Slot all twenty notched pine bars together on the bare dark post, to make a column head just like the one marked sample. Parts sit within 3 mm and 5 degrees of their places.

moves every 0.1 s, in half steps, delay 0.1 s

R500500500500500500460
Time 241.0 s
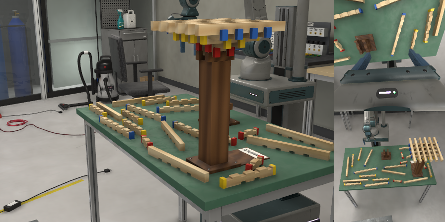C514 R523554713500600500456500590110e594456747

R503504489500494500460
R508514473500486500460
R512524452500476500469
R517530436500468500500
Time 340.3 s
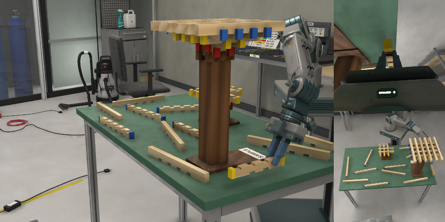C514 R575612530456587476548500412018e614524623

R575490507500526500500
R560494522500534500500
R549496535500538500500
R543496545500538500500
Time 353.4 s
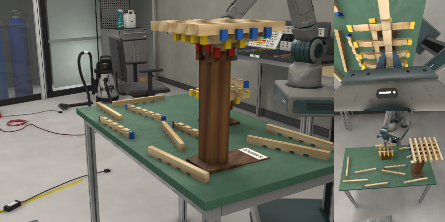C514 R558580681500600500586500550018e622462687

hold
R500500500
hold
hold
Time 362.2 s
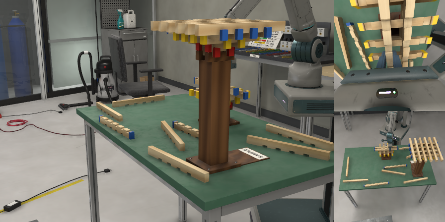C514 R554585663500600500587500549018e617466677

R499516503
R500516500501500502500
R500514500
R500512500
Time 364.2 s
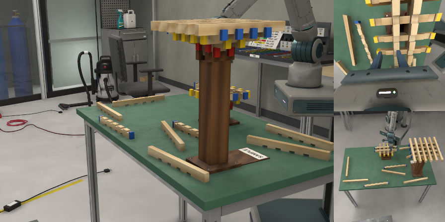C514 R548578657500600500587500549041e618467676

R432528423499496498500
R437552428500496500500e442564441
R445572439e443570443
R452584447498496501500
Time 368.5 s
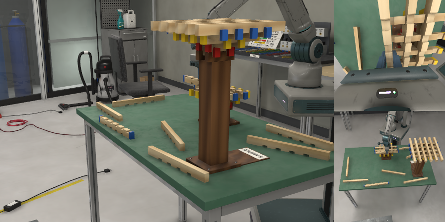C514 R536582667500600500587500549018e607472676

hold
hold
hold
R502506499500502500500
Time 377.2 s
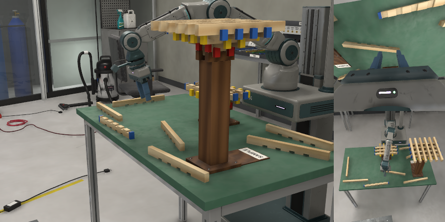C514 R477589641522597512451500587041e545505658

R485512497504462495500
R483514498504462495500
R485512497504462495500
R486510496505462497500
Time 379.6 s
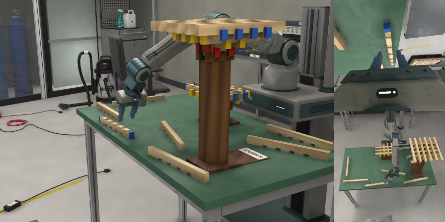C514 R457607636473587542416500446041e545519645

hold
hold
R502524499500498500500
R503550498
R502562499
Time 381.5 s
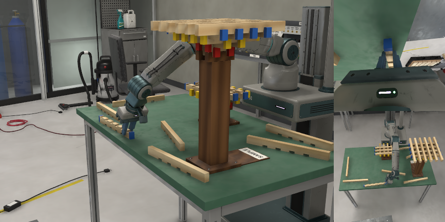C514 R457622636473587542416500446018e543528643

R512428509498516501500
R520434516500530500500
R524436519502538499500
R528440521502540499500
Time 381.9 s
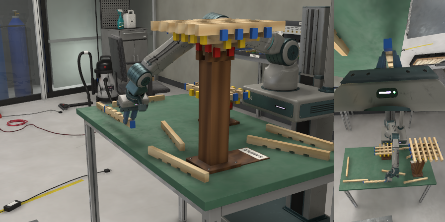C514 R460610637477587544411499455018e545520645

R530444525500540500500
R530446525500538500500e508476502
R531448524501538497500
R532448521501540497500
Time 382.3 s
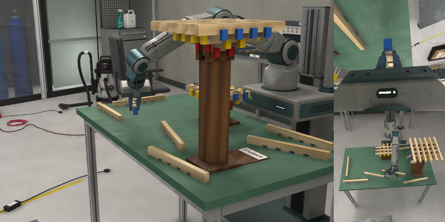C514 R466598642491587549402499483018e547514646

R531450524502540499500
R532452525500540500500
R536454523500538500500
R537458525502538499500
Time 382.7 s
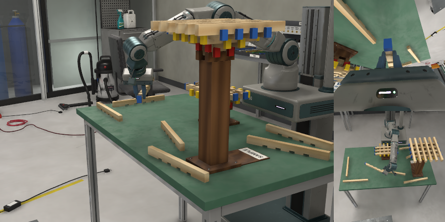C514 R473587647506587549401500512018e548509648

R540464526501540497500
R539466529501540497500
R542470529500538500500
R544474530500538500500
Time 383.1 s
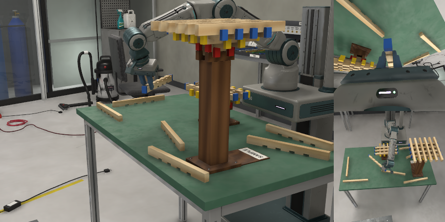C514 R481579652520587546408500539018e550503652

R547480531501540497500
R546484534501540497500
R546488534500540500500
R551490534500538500500
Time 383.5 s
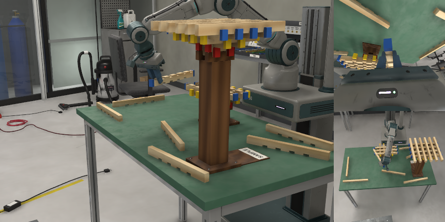C514 R490575659532587538423500564018e553496656

R552496535501538497500
R553498537501540497500
R554500539502540499500
R553498537500538500500
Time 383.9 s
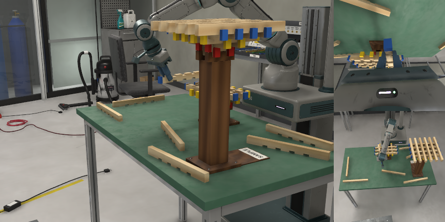C514 R501574666542587527445500583018e557488661

R552498535500538500500
R551498538499540498500
R551500538499540498500e522474520
R551500538501538497500
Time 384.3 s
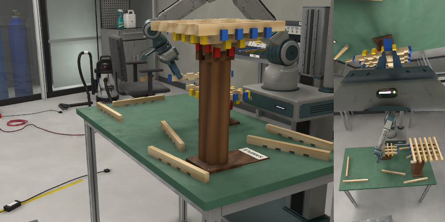C514 R512574674547587514471500596018e562481666

R552500535502538499500
R550498536500538500500
R550498536500538500500
R550498536501540497500
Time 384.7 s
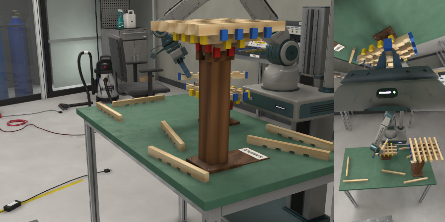C514 R523574682549587500499500600018e567475671

R550500536499540498500
R548500537499538498500
R548500537500538500500
R548498537502540499500
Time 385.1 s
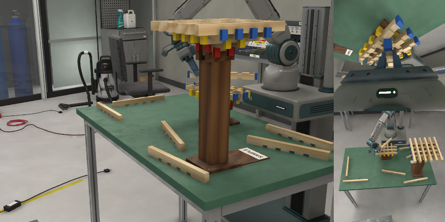C514 R533574689548587486527501596018e572470677

R548498537502540499500
R548500537499538498500
R546502538499538498500
R545502536500538500500
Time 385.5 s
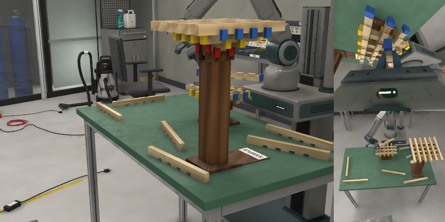C514 R544574697542587473554500584018e579466683

R545504535500538500500
R542510534500538500500
R536520532499540498500
R531528526499536498500
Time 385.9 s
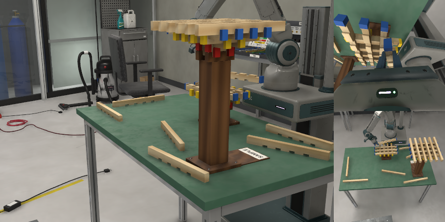C514 R553576704532587462575501566018e584463689

R520532516500526500500
R509532509502516499500
R502520503502508499500
R500508500
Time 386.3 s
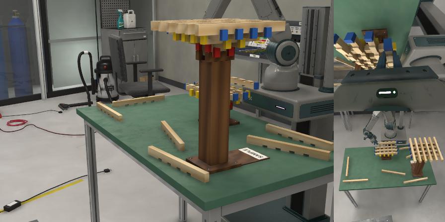C514 R558583708524587456587500548018e581464691

hold
hold
R500508500497500499500
R502518499
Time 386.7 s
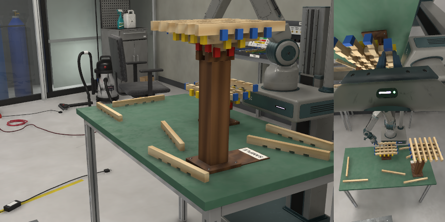C514 R558583708524587457588500548018e581464691

R502520499
R502518499
R500514500e481510495
R500514500
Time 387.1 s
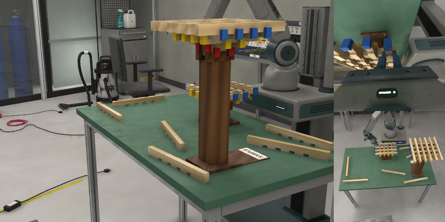C514 R558587708524586456588500548018e577466692

R499510498
R499506498
R500504500
hold
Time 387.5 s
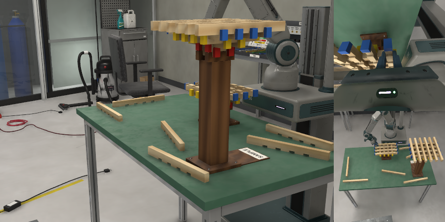C514 R558589708524586456588500548018e574468691

hold
hold
R500500500500500500523
hold
hold
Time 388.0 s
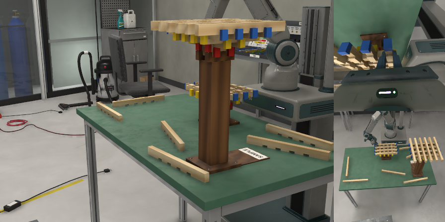C514 R558589708524586456588500548020e574468691

hold
R500486500
R500460500
R492436486
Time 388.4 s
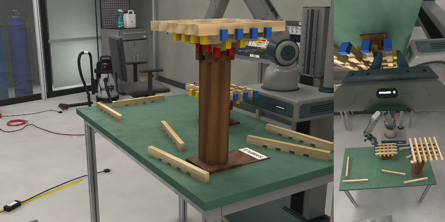C514 R558588708524586456588500548041e575467691

R480424461500498500500
R466436434
R456462412500496500500
R450484402
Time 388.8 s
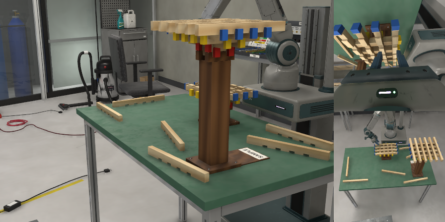C514 R554575701524586456587500549041e588461689

R447496397
R447500397499498498500
R447500397
R445500398498498501500
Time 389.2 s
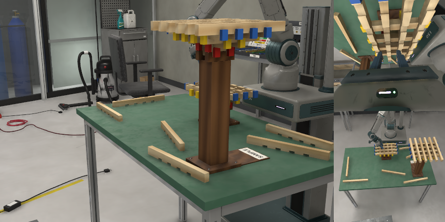C514 R542573677526586457586499551041e587462680

R447500397
R447500397498498501500
R445500398
R445502398498498501500
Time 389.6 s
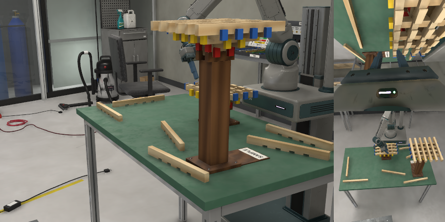C514 R532572658527586457585499552041e583465674

R448504398498498501500e468530447
R448510398
R446518399501498502500
R447526401
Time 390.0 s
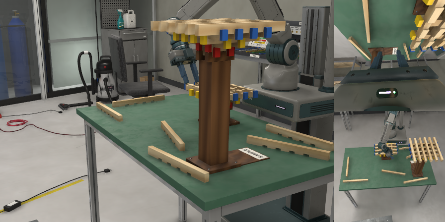C514 R521573637528586458584499554041e576471663

R448532403498498501500
R449540405498498501500
R451548408498496501500
R451552408
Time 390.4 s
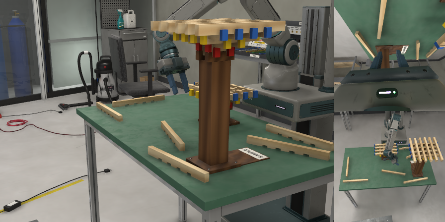C514 R509581614528587459583499556041e565486650

R450552411498498501500
R450552411
R450554411498498501500
R451556413
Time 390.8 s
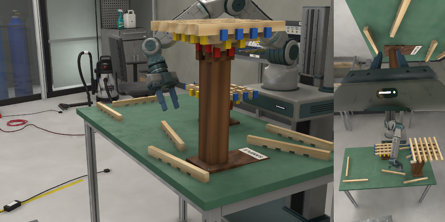C514 R500590597529586459582499557041e558499644

R453560416
R462558432499498503500
R474554457
R484538479
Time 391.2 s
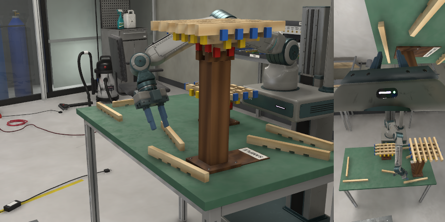C514 R491602579530587460581500559041e550521637

hold
hold
hold
hold
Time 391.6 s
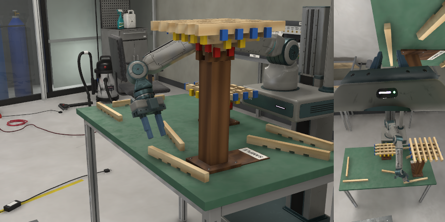C514 R490607577529587459581500559041e548528637

hold
R500526500
R500552500
R500566500
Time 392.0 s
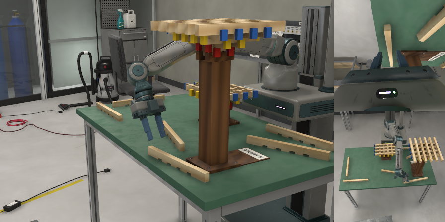C514 R490610577529587459581500559041e547529637

R498558501
R498544501500500500500
R500532500
R500516500
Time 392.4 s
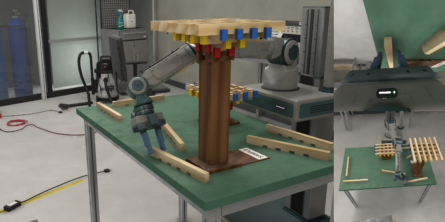C514 R489621577530587460581500559041e546537637

hold
hold
R500500500500500500460
hold
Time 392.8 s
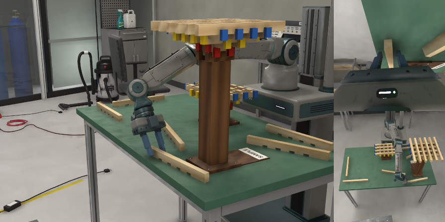C514 R489623577530587459581500559041e545539637

hold
hold
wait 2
R493478504
R482458512
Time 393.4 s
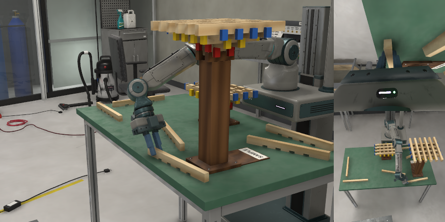C514 R489623577529587460581500559018e545539637

R454452537
R433464560
R429474583499502498500
R445474595
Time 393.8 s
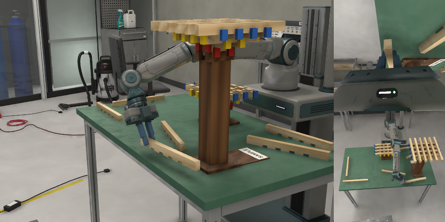C514 R481615583529587460580500559018e541541643

R472468602500502500500e492440532
R494466604500502500500
R518462602
R536462601500502500500
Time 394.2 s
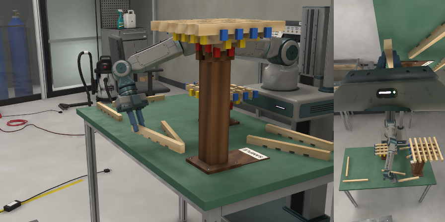C514 R474609604529586459582500558018e538532651

R552460593
R564458586
R572458579502500499500
R576458575e550410516
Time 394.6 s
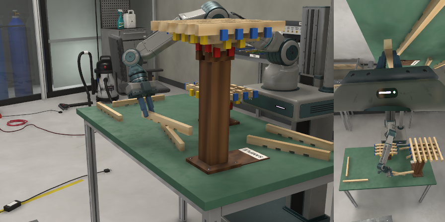C514 R483600624528586458582501557018e544508656

R582458569502502499500
R587458561
R591456557
R592456554
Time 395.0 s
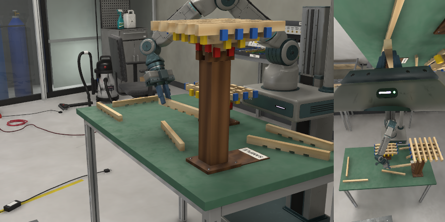C514 R500592639527587458583501555018e556489660

R595456548501500497500
R598456544
R600456536501502497500
R602456530
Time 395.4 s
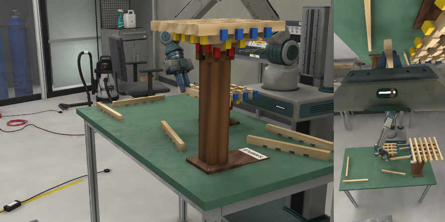C514 R520582649527587458584500555018e570474667

R602454523
R604454513500500500500
R605456499500502500500
R600462479
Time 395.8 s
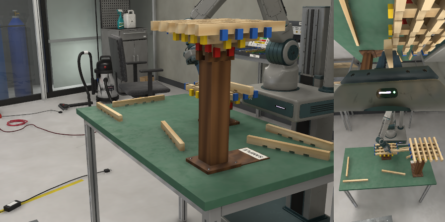C514 R541573654527587458584500554018e589462676

R569484448
R535508423
R507530434501502497500
R496536463
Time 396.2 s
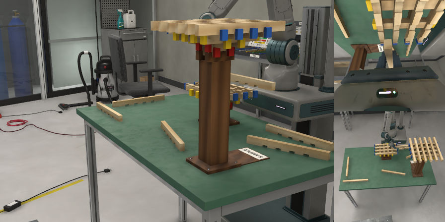C514 R556570645526587458585500553018e602457681

R493524488
R496508497498500501500
hold
hold
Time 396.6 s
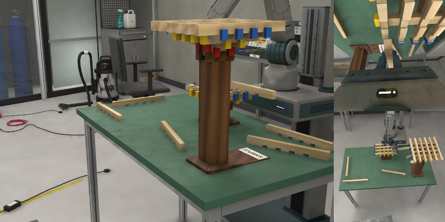C514 R555575640527587458585500553018e598459676

hold
B498500506
B495500515
B492500528
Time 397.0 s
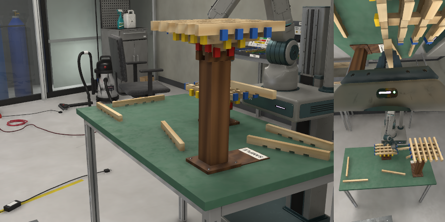C514 R556575640527587458585500553018e598459677

B488500539
B485499549
R502500499 B482499558
B479499565
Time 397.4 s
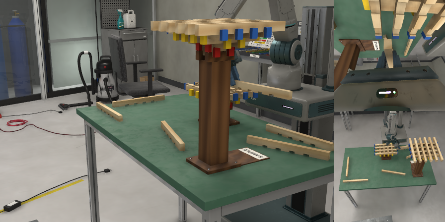C514 R568575633532587461578500563018e608459675

B477499571
R503498501 B476498577
B475498582
B474498583
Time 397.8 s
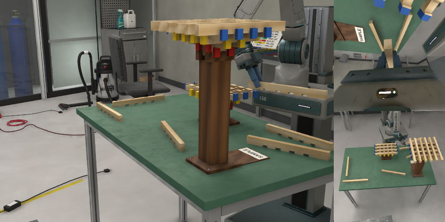C514 R589575627538587467565500576018e618459674

B474498582
B474498581
B475498578
B477498574
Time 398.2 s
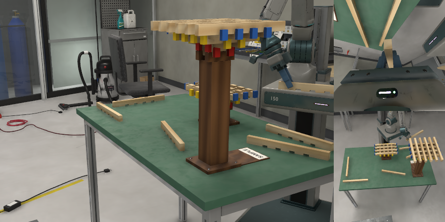C514 R617575623545587477545500589018e634459677

B479498568
B481498560
B483499550
R497500499 B486499541
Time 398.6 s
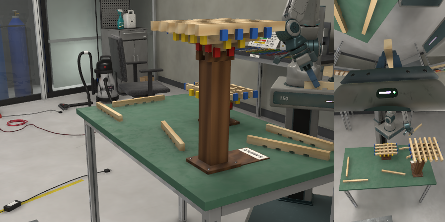C514 R640575626548587487526500597018e646459682

R497500499 B490499531
B494499521
B497499509
R497500499 B494499496
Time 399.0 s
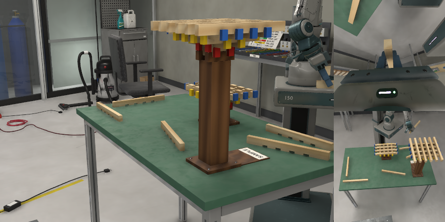C514 R651575629549587492517500599018e652459685

B485500481
R499498503 B472500463
R498496505 B461501446
B452503433
